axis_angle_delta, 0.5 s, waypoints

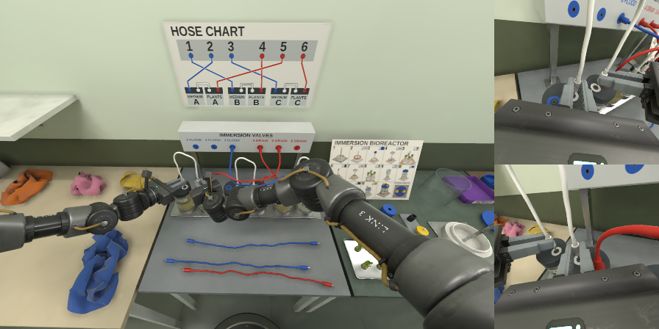R 617 197 196, 79 49 -36, 53 -85 0, 12. L 619 272 198, 77 -53 -35, -56 -83 1, 12. Base. Head 0 45. Camera 132 0 782, 71 0 -70, 0 -100 0

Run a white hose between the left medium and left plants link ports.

right position: -0.1 0.1 -1.7; rotation: 0.34 0.03 0.94 0.1; gripper: 0.0
left position: 0.0 0.1 -1.8; rotation: 0.99 0.15 0.08 0.1; gripper: 0.0
base: 0.0 0.0 0.0
